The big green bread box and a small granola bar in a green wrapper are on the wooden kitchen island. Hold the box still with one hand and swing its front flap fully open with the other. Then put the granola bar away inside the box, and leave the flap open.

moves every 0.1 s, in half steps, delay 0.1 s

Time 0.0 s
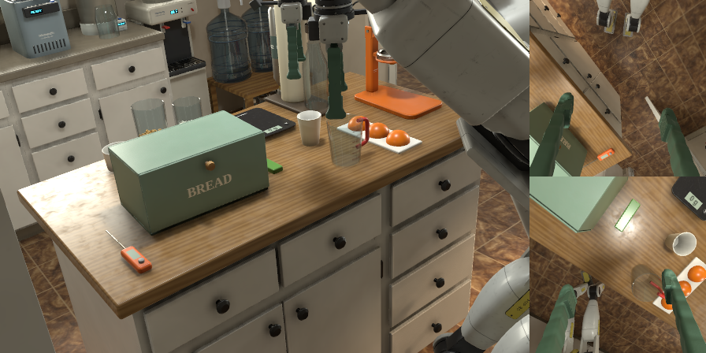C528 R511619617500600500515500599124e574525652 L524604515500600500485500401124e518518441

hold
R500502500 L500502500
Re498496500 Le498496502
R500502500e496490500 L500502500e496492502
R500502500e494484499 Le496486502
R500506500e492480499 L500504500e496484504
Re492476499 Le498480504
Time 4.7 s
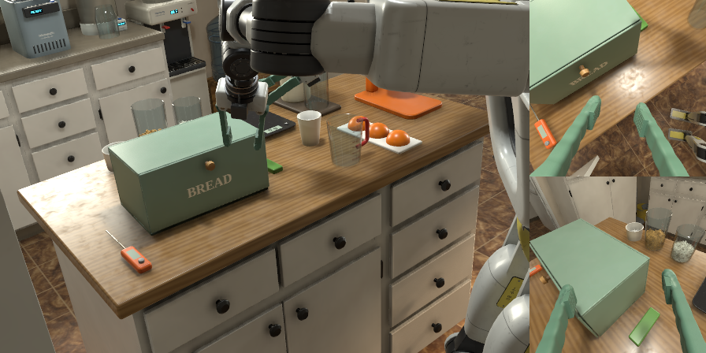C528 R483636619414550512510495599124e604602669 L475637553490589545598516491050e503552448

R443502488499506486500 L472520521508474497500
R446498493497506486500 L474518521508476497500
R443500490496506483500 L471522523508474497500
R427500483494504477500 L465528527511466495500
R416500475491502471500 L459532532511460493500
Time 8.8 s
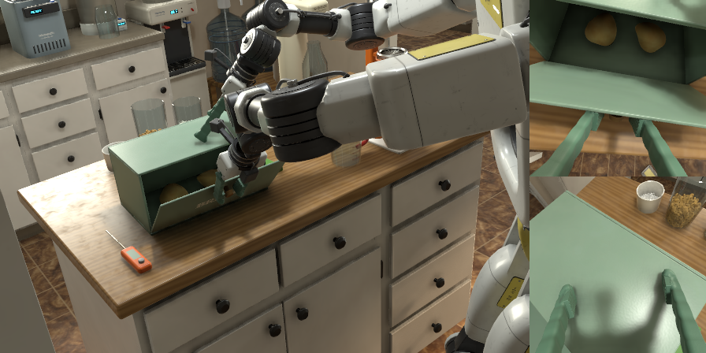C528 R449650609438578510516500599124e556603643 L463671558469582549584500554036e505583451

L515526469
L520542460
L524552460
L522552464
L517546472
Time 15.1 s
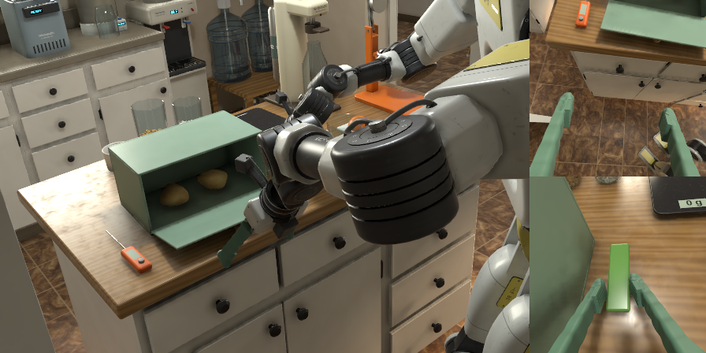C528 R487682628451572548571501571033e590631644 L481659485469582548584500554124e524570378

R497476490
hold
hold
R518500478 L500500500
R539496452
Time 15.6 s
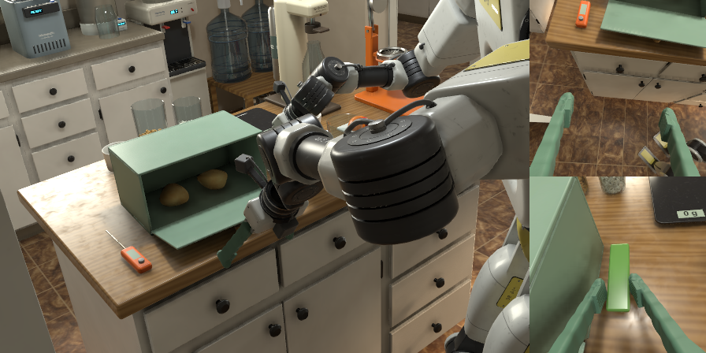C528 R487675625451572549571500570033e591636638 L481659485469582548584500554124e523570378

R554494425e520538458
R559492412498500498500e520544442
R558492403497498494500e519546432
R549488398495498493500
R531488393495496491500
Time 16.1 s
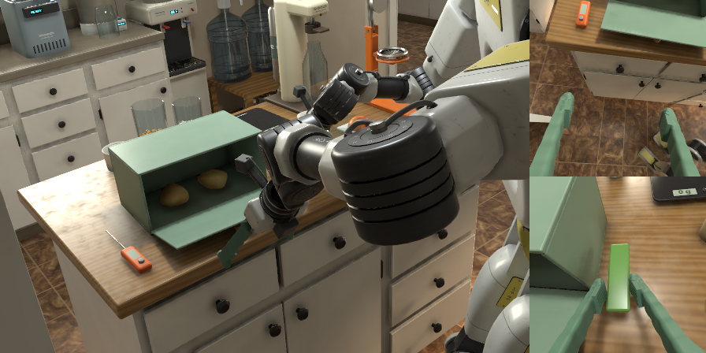C528 R500673605451573547570501571033e596645627 L481659484469582548584501554124e524570378

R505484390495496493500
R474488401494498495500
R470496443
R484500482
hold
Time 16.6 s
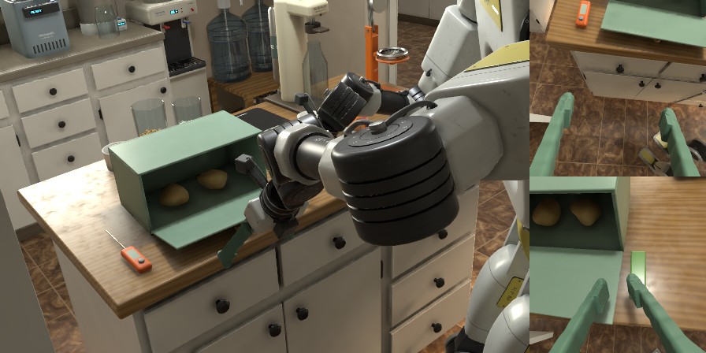C528 R501670580454578543568500573028e588650608 L481659484469582548584500554124e523570378

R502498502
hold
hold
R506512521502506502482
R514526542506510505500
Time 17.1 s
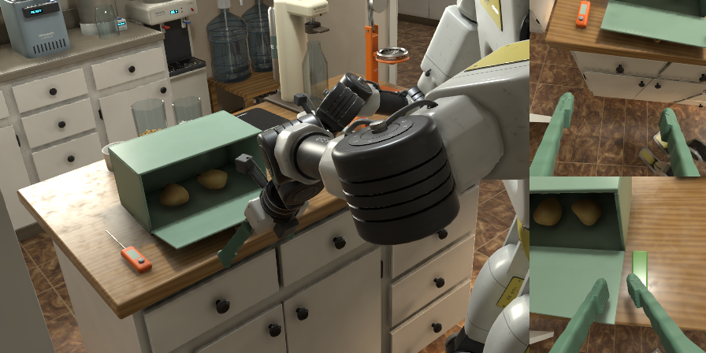C528 R500670580454578543568501573028e588650608 L481659484469582548584501554124e523570378

R515548550508514505500
R510564543506516505500
R505562527506514505500
R501550512504510502500
R502538504502506502500
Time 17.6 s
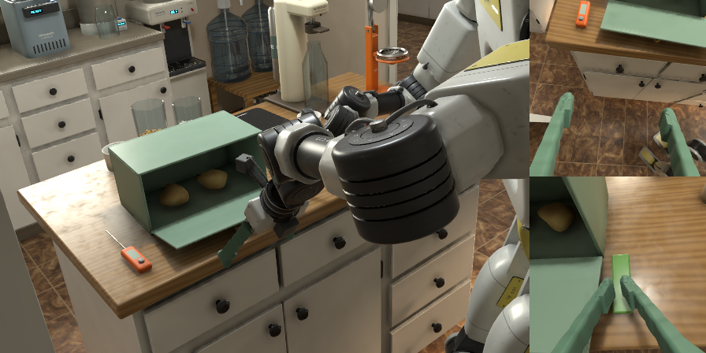C528 R503683590456573553577500564009e587645620 L481659485469582548584501554124e523570378

R504526502
R512514505498494500500
R521510512498486498500
R526510517500482498500
R524506517500484498500
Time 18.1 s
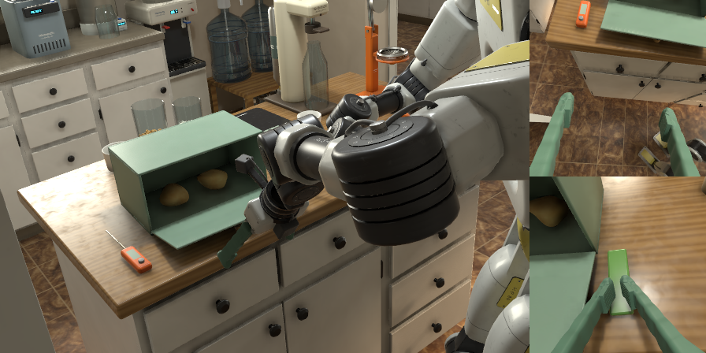C528 R505688592454572552576501565009e587643625 L481659484469582548584500554124e523570378

R517492512500490498500
R508478505500496498540
R502468498500506500540e515518475
R505476492500510500540
R505486494500508500538
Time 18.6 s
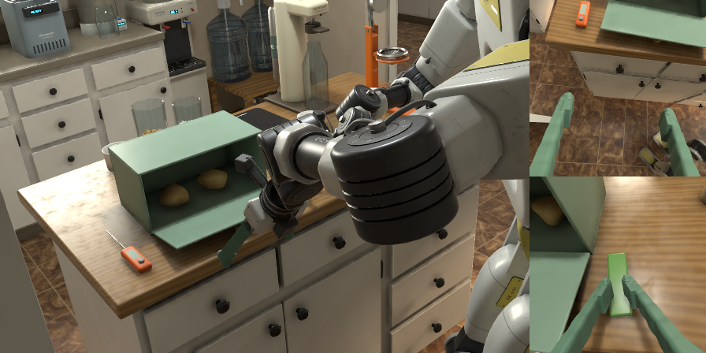C528 R509684594451572549571500570020e593643628 L481659485469582548584501554124e523570378

hold
hold
hold
hold
hold
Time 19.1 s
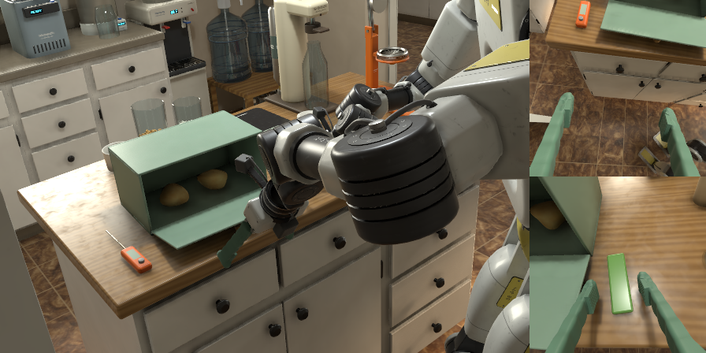C528 R509682593453572551574500567058e593645626 L481659485469582548584501554124e524570378

R500522496
R500544496
R500542498
R500528500500502500500
R502516500
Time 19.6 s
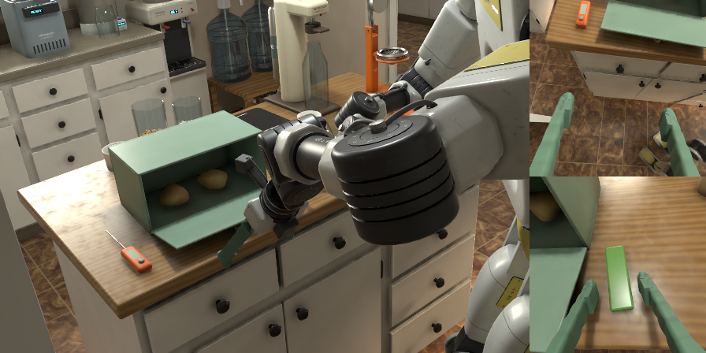C528 R509689593453572551574500567058e591643628 L481659484469582548584501554124e523570378

hold
hold
R500500500500500498467
hold
hold
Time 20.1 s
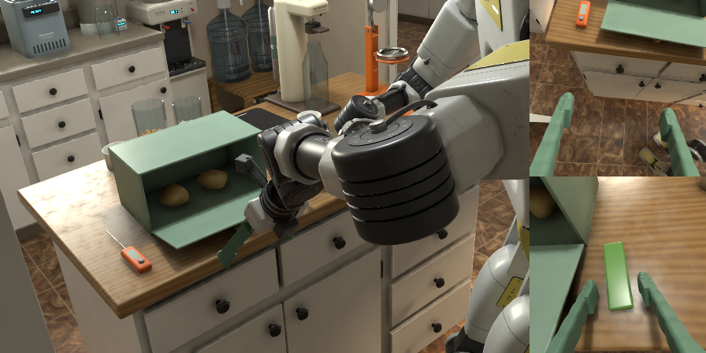C528 R510691593454572552575500567058e590643627 L481659484469582548584501554124e524570378

hold
hold
hold
R500496500
R500474496
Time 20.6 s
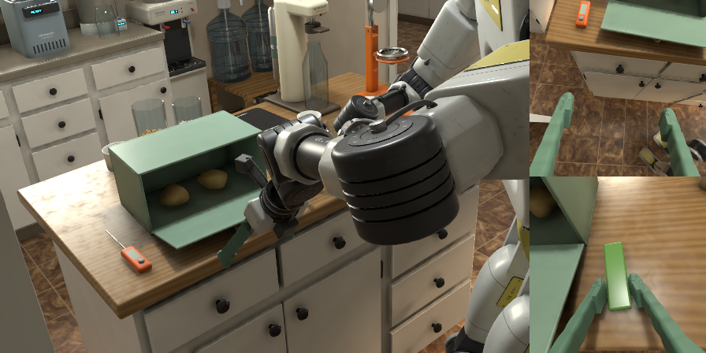C528 R510691593454572552575500567032e590643627 L481659484469582548584500554124e524570378

R501448490500500500493
R504430478500500502504
R507428469
R504454478e499516466
R501486492e500508482
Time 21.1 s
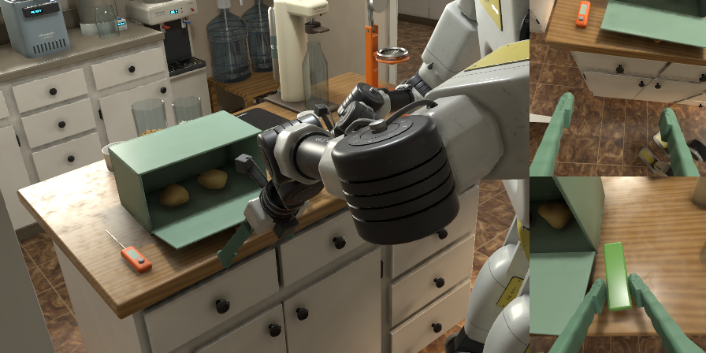C528 R510677589453572551574501567032e593647621 L481659484469582548584501554124e524570378

Re498502498
R498500502500500500500
R500500500
hold
hold
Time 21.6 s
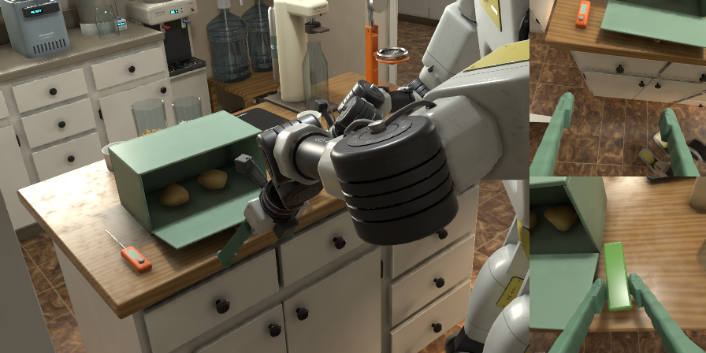C528 R510675588454572552574500567032e593648619 L481659485469582548584501554124e523570378

hold
hold
R480498482e471492493
R456496461500502500500e440484482
R431492445502502500500e420482460
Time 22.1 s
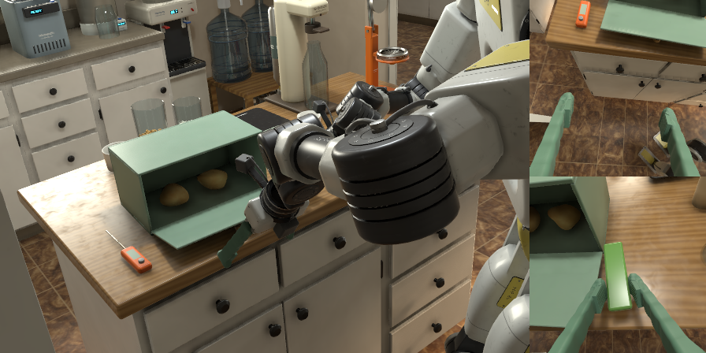C528 R508675585454572552575500567032e590647618 L481659485469582548584501554124e523570378

R414492437
R404490440502498502500
R400490452
R397496467500500502500
R393502483498504502500
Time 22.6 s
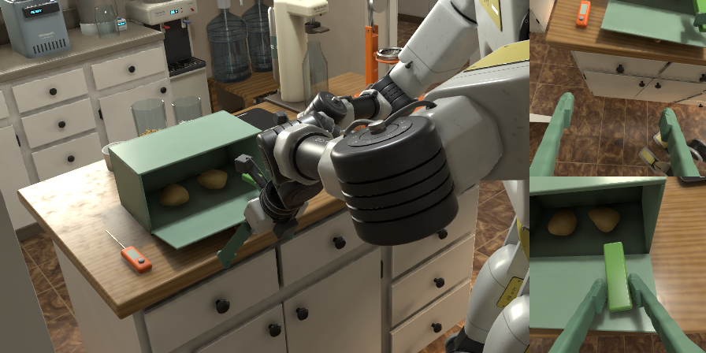C528 R483673570454570554575499566032e567640604 L481659484469582548584501554124e523570378

R393512505496508502500
R395522523496510500500
R405534543496510500500
R418538558496510500500
R433540562496508500500
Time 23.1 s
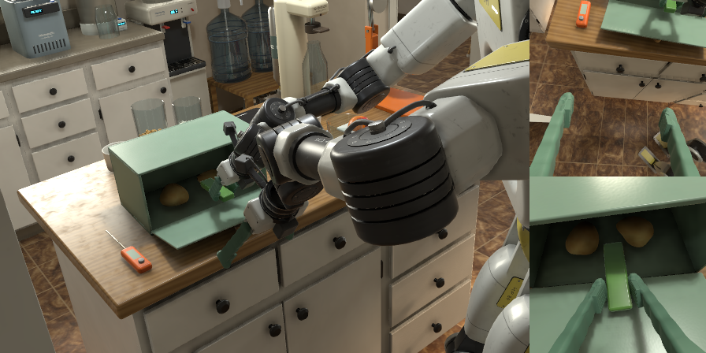C528 R456679576460571558582499558032e548626595 L481659484469582548584501554124e523570378

R448538559496504502500
R461532550498502502500
R472526541498502502500
R485520525
R495516512
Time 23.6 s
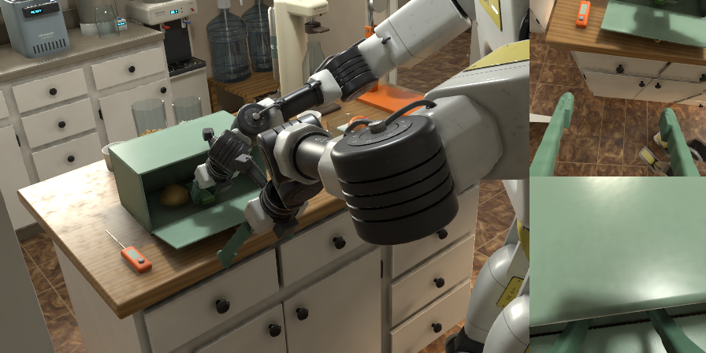C528 R444687589463572559584500554032e541617593 L481659484469582548584501554124e523570378

R500510504
hold
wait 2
R500500500500500500510
hold
hold
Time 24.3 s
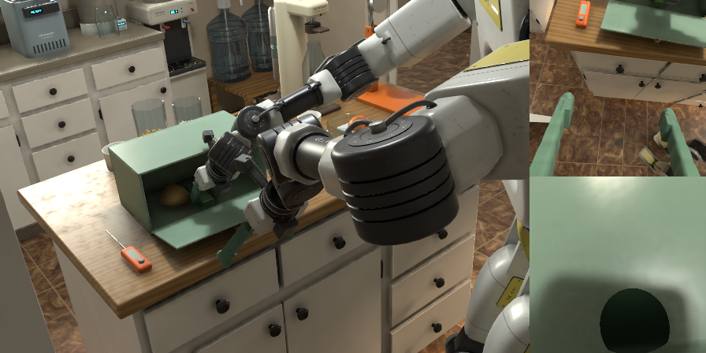C528 R444689590462572558584500554032e541617593 L481659484469582548584500554124e523570378

hold
hold
hold
R505494492
R512482481e500500502
R521470468
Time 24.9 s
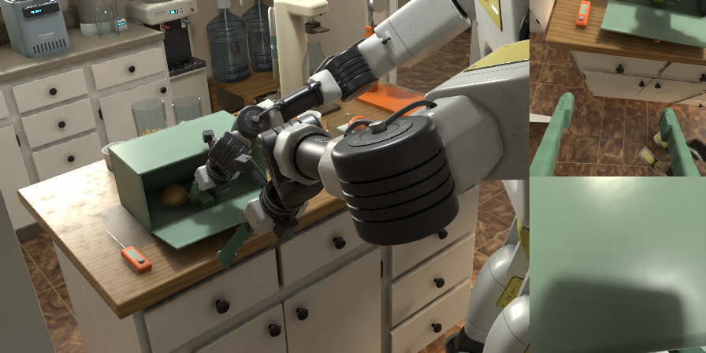C528 R444689590462572558584500554042e541617594 L481659484469582548584500554124e523570378

R529460455
R536456443500500498540
R541448436502502498540
R543444432502502500540
R543444432500500500540
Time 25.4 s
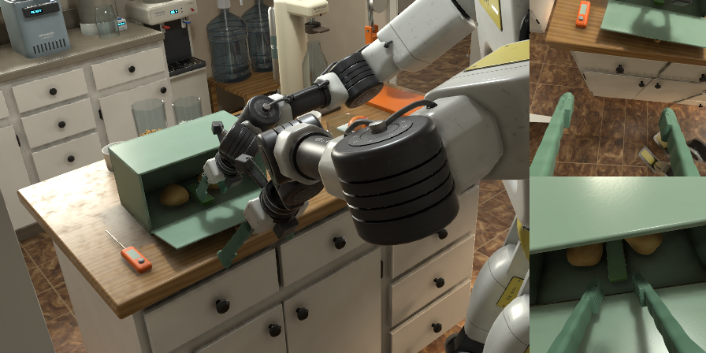C528 R452677576462572558584500554047e544622592 L481659485469582548584500554124e524570378

R543442434500500498540
R541440434502502498540
R534450445502502500540
R522468464502502500533
R512482481
